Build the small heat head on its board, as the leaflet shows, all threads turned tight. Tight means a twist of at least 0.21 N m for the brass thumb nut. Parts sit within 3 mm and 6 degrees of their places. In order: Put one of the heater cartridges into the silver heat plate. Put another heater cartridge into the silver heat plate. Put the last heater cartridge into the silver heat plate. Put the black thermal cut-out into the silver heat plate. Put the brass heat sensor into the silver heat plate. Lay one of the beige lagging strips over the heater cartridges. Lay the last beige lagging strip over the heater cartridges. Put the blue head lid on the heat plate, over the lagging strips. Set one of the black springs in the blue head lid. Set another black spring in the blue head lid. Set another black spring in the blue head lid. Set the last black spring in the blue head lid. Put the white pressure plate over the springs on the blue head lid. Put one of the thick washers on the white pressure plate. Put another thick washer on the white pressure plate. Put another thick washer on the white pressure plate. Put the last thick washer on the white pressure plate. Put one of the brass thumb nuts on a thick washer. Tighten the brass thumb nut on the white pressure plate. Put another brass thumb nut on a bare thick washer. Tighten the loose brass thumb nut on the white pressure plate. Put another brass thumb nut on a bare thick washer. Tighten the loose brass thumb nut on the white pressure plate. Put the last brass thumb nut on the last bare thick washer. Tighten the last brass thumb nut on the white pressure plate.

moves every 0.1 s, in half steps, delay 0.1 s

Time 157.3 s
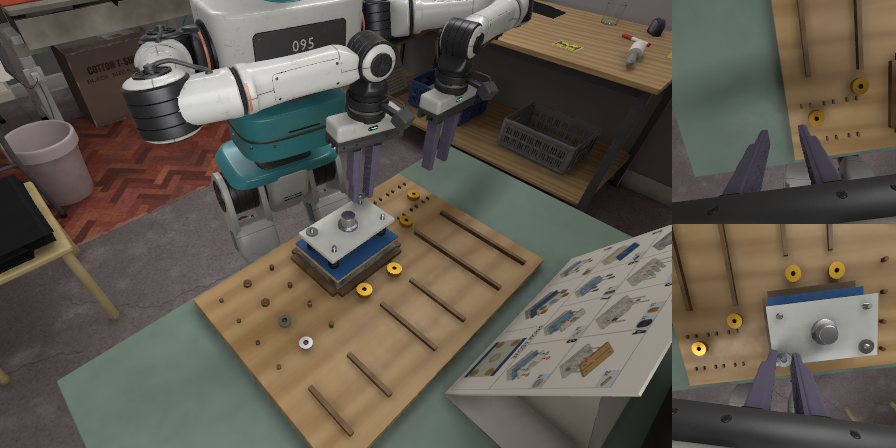C543 R514624403500600500411500454020e445563376 L558630439500600500426500433042e601565501

R498514500
R498516500
R500512500
hold
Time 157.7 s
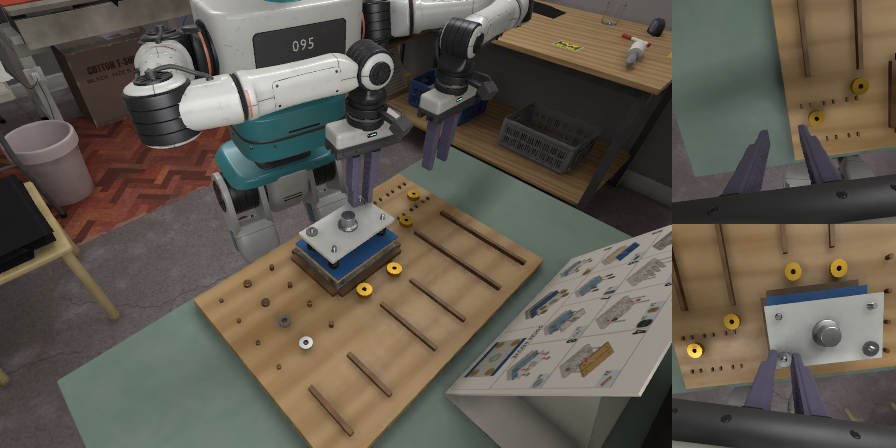C543 R514628403500600500411500454020e444565375 L558630439500600500426500433042e601565501

hold
hold
R500500500500500500512
hold
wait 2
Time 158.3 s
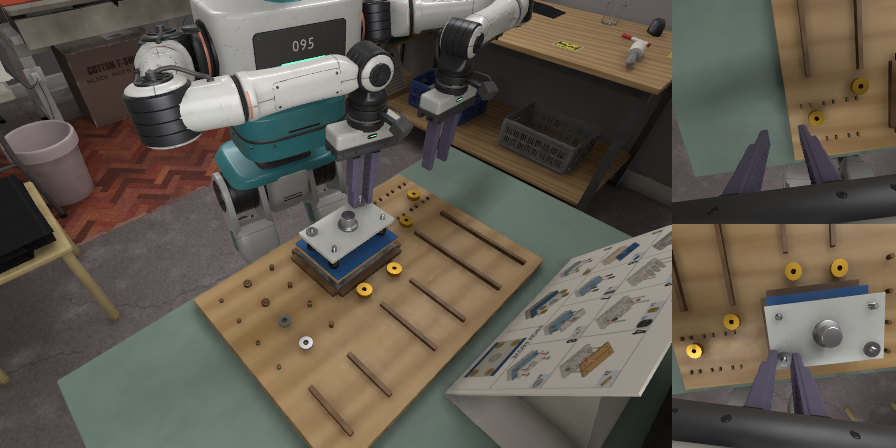C543 R514628403500600500411500454020e444565375 L558630439500600500426500433042e601565501

R500492500
R500478500
R495466491
R485458474
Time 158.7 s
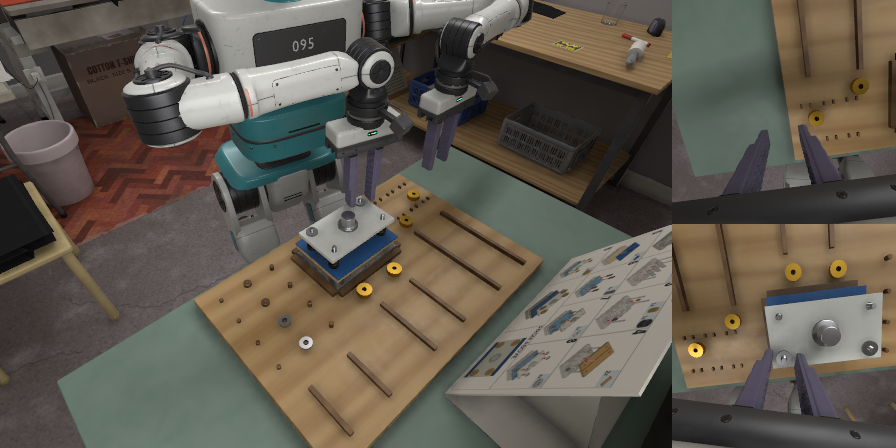C543 R514626403500600500411500454032e444564375 L558630439500600500426500433042e601565501

R472462452500500500504
R460474433
R454490420
R450502415
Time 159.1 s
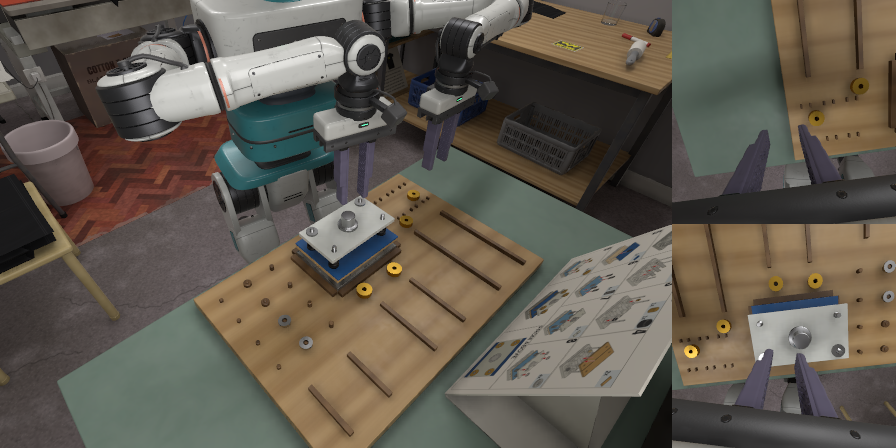C543 R508618393500600500411500454032e436561374 L558630439500600500426500433042e601565501

R452510415500500500500
R452516417e446508495
R452522419
R454528420
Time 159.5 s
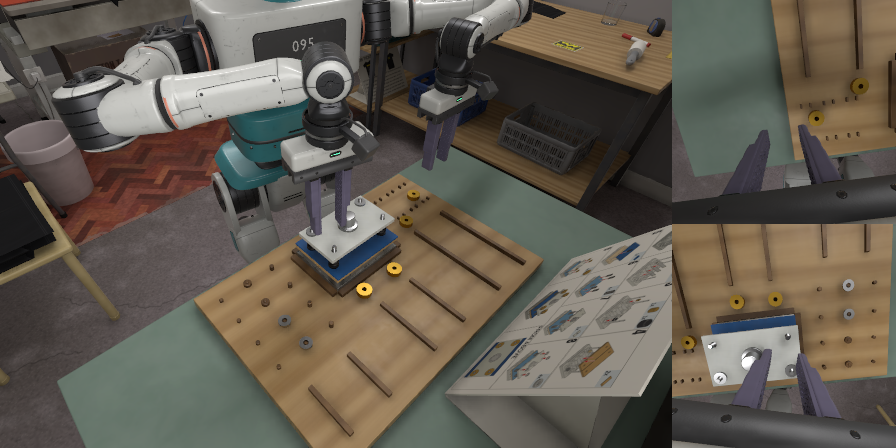C543 R499619377500600500411501454036e423564372 L558630439500600500426500433042e601565501

R455538422
R457544424
R460546433
R465550441
